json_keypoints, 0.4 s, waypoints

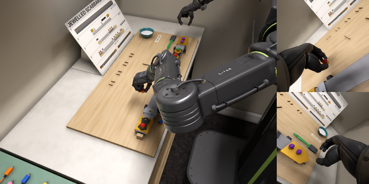R 431 -385 125, 0 0 -100, 100 1 0, 28, tips 12 19 104, 20 59 105, 6 60 105, -9 34 55, -18 33 50. L 477 160 96, 0 -1 -100, -100 -1 0, 11, tips 12 -27 104, 20 -51 105, 5 -51 105, -8 -34 48, -18 -34 44. Base. Camera 237 763 744, 28 -64 -71, -93 -37 -3
{"right": {"points": [431.3, -384.7, 245.3, 407.1, -385.3, 125.3, 455.3, -385.0, 125.3], "thumb": [12.5, 18.9, 104.3], "index": [19.8, 59.2, 105.0], "middle": [5.7, 60.3, 105.3], "ring": [-8.6, 33.5, 55.5], "little": [-18.0, 32.9, 49.9]}, "left": {"points": [476.9, 160.4, 215.9, 461.5, 159.4, 95.9, 492.4, 159.6, 95.9], "thumb": [12.3, -27.2, 104.1], "index": [20.1, -50.7, 105.4], "middle": [4.7, -50.6, 104.6], "ring": [-8.3, -34.1, 47.9], "little": [-18.2, -34.3, 43.5]}, "base": [0.0, 0.0, 0.000]}

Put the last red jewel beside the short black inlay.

{"right": {"points": [430.0, -383.8, 245.4, 407.1, -385.1, 125.1, 455.5, -384.8, 125.7], "thumb": [12.4, 19.2, 104.3], "middle": [5.7, 60.9, 105.2], "ring": [-8.6, 33.4, 55.5], "little": [-17.5, 33.2, 49.0]}, "left": {"points": [432.6, 254.4, 214.7, 422.2, 254.7, 94.7, 442.2, 255.0, 94.6], "thumb": [14.5, -41.3, 99.4], "index": [18.6, -42.5, 102.6], "middle": [4.6, -45.8, 102.5], "ring": [-8.3, -34.2, 47.6], "little": [-17.5, -33.4, 44.0]}, "base": [0.3, 0.3, 0.000]}
